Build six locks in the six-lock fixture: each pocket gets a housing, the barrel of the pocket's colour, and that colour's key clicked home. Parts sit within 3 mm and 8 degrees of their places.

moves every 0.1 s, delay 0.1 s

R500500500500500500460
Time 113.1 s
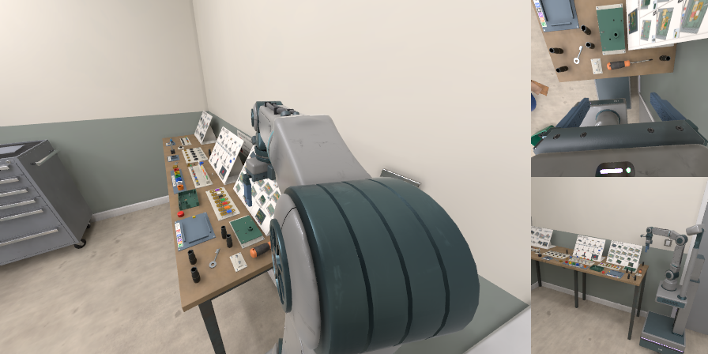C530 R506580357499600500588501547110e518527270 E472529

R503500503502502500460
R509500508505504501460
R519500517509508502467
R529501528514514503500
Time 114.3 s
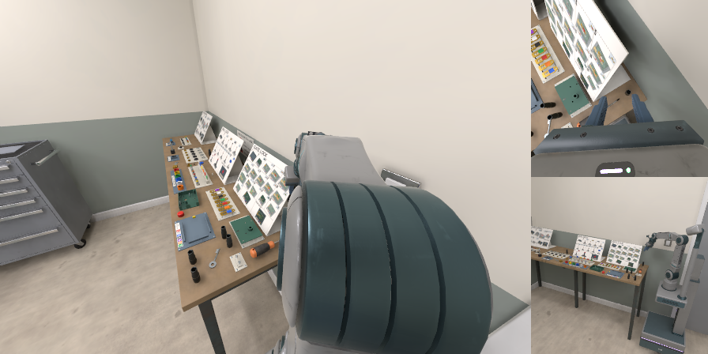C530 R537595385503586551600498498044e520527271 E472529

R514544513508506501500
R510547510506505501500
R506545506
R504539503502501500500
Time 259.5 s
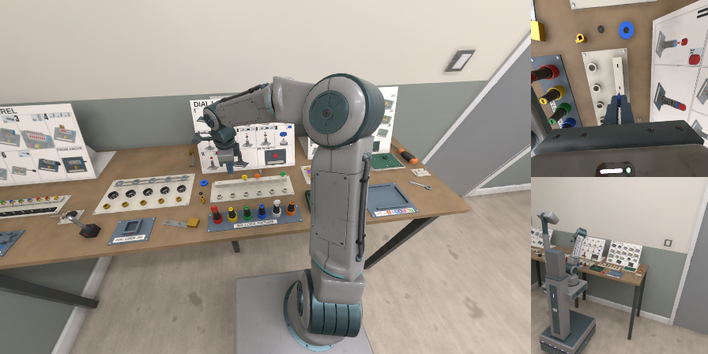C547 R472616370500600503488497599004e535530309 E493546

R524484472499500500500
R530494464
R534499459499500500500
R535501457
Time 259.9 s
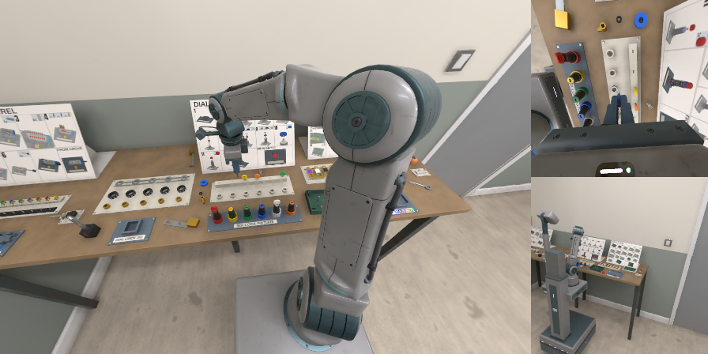C547 R483610357499600503488497599004e536522286 E493546

R535501458
R533500461499500500500
R526500469
R519501478
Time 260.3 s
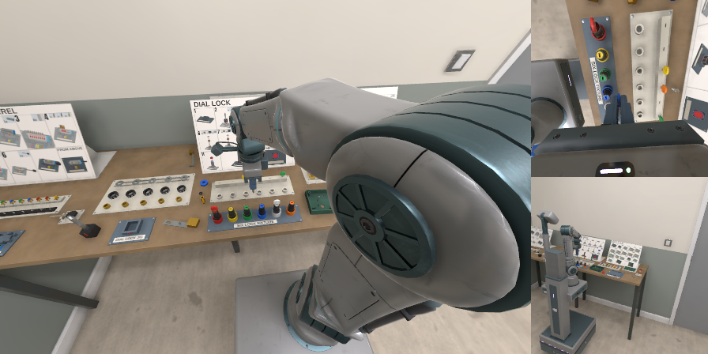C547 R497610339498600503488497599004e526522258 E493546

R511504488e492503484
R505506495
R502505499
hold
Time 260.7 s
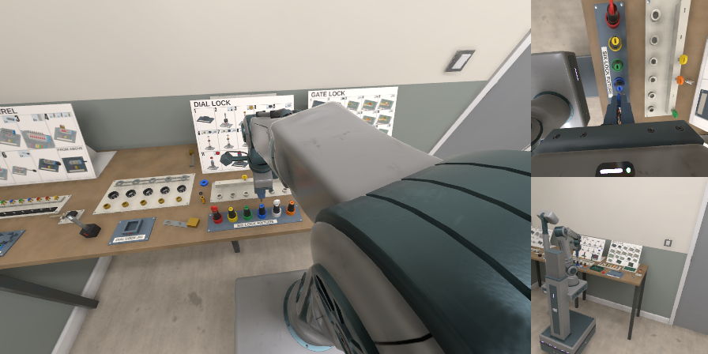C547 R502612335499600502488498599004e524522254 E493546

hold
hold
hold
R500504501
R500509501
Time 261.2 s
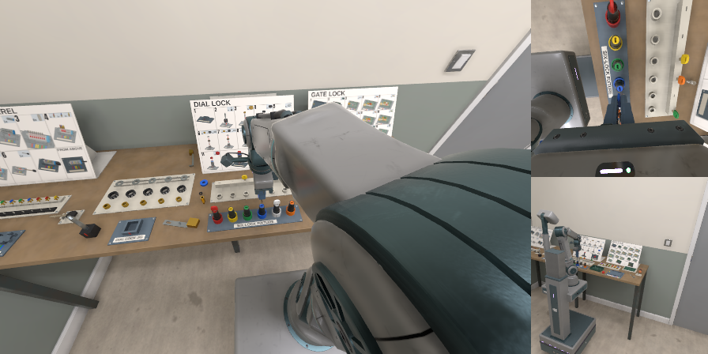C547 R501613335499600502488498599004e524522255 E493546

R500512501
R500511500
R500509500
R500507500
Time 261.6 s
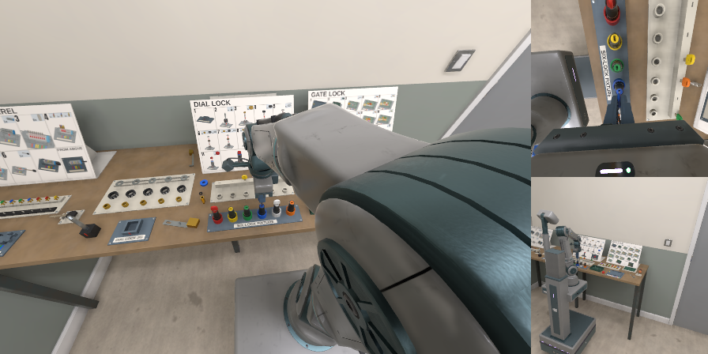C547 R501618335499600502488498599004e525522257 E493546

R500505500
hold
R500503499
hold
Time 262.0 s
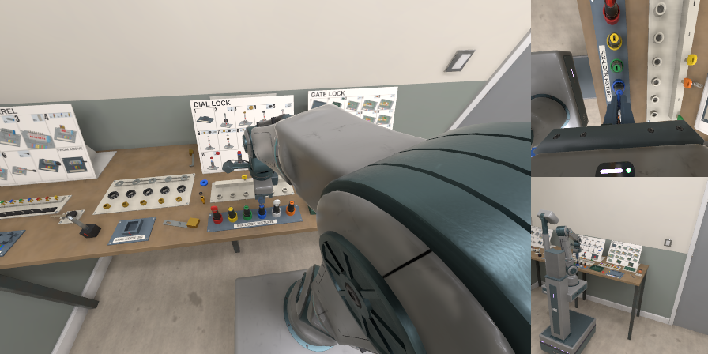C547 R501618335499600502488498599004e525522258 E493546

R500503500
hold
R500501500
R500504500
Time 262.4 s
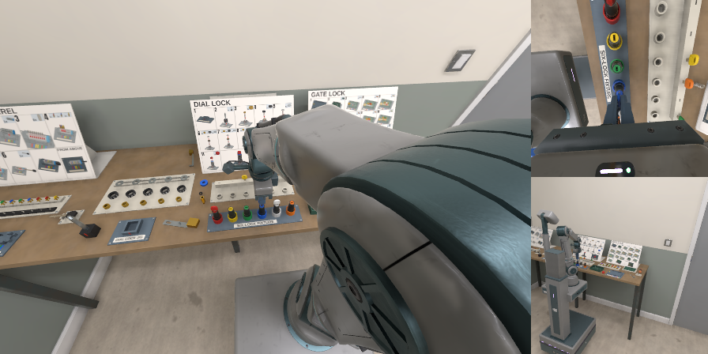C547 R501619335499600502488498599004e526522258 E493546

R500507500
R501509500
R501509500
R500508500
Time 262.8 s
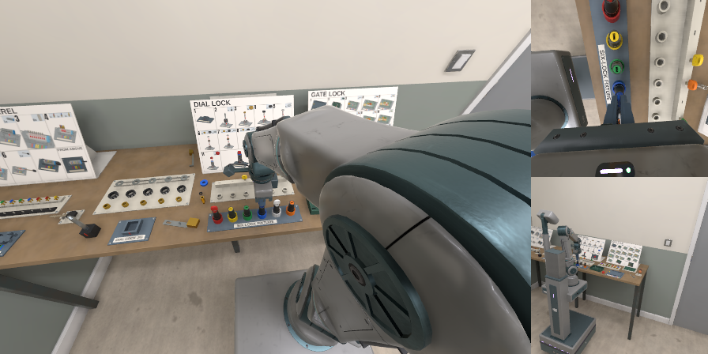C547 R501622335499600502488498599005e527521261 E493546

R500507500
R500505500
R500503500
hold
hold
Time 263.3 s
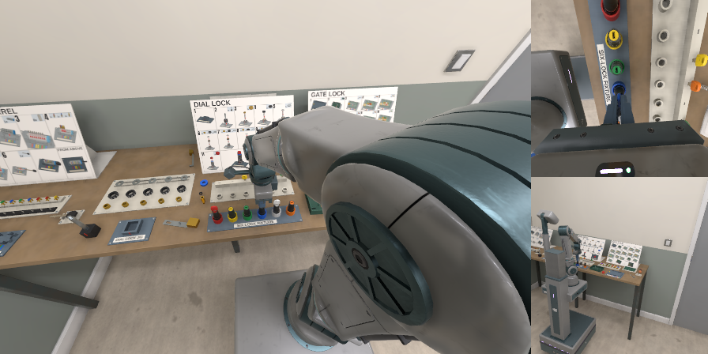C547 R501624335499600502488498599004e527521262 E493546

R500497500
R500492500
R500492499
hold
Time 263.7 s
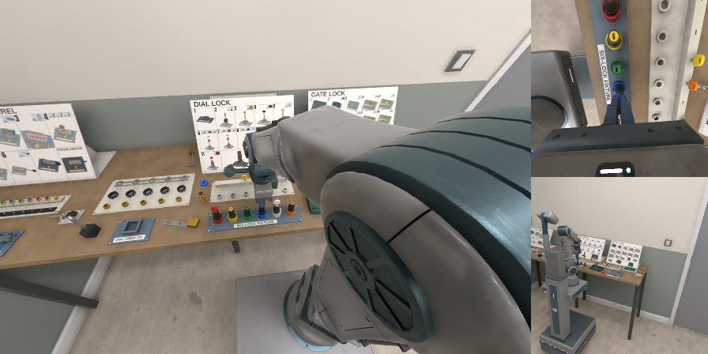C547 R501622335499600502488498599004e527521260 E493546

hold
hold
R500503500
R500506500
R500506501
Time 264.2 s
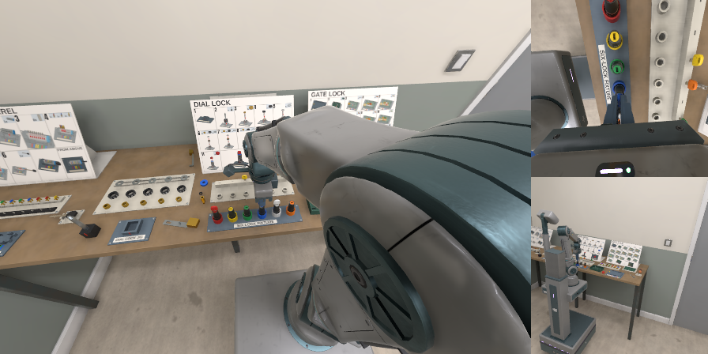C547 R501622335499600502488498599004e527521261 E493546

R500505500500500500516
hold
hold
hold
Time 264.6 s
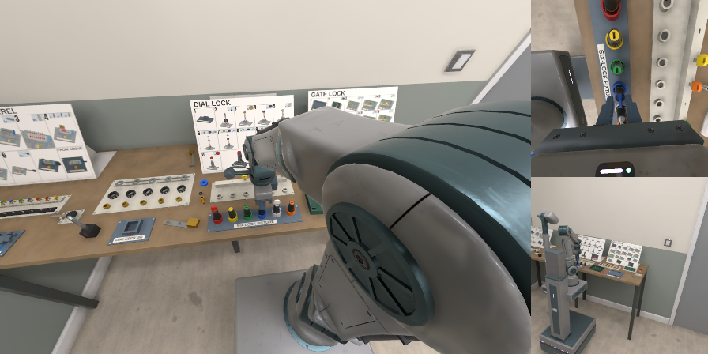C547 R501624335499600502488498599020e527521262 E493546

R500498501
R500492500
R500483500
R500469501e491503483
